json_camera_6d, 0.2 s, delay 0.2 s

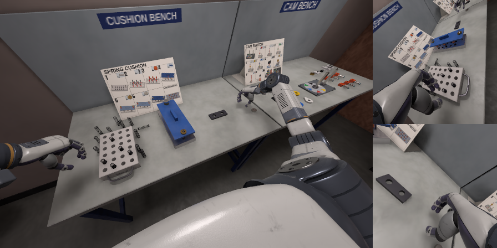R 360 -136 786, 0 65 76, -52 -65 55, 42, tips 15 18 124, 24 75 125, 6 75 125, -10 40 66, -22 39 60. L -371 123 414, 0 65 76, -36 71 -61, 25, tips 15 -27 124, 24 -67 125, 6 -67 126, -10 -40 66, -21 -39 59. Base. Camera 587, 0 -65 -76
{"right": {"position": [0.360, -0.136, 0.786], "rotation": [-0.856, 0.396, -0.332, -0.517, -0.652, 0.555], "gripper": 0.042, "thumb": [0.015, 0.018, 0.124], "index": [0.024, 0.075, 0.125], "middle": [0.006, 0.075, 0.125], "ring": [-0.010, 0.040, 0.066], "little": [-0.022, 0.039, 0.060]}, "left": {"position": [-0.371, 0.123, 0.414], "rotation": [0.935, 0.267, -0.235, -0.356, 0.707, -0.611], "gripper": 0.025, "thumb": [0.015, -0.027, 0.124], "index": [0.024, -0.067, 0.125], "middle": [0.006, -0.067, 0.126], "ring": [-0.010, -0.040, 0.066], "little": [-0.021, -0.039, 0.059]}, "base": [0.000, 0.000, 0.000]}

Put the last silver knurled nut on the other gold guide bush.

{"right": {"position": [0.449, -0.121, 0.811], "rotation": [-0.849, 0.403, -0.340, -0.528, -0.647, 0.550], "gripper": 0.041, "thumb": [0.015, 0.018, 0.124], "index": [0.024, 0.075, 0.125], "middle": [0.006, 0.075, 0.125], "ring": [-0.010, 0.040, 0.066], "little": [-0.021, 0.039, 0.060]}, "left": {"position": [-0.371, 0.123, 0.414], "rotation": [0.934, 0.268, -0.235, -0.356, 0.707, -0.612], "gripper": 0.026, "thumb": [0.015, -0.027, 0.124], "index": [0.024, -0.067, 0.125], "middle": [0.006, -0.067, 0.126], "ring": [-0.010, -0.040, 0.066], "little": [-0.021, -0.039, 0.059]}, "base": [0.000, 0.000, 0.000]}
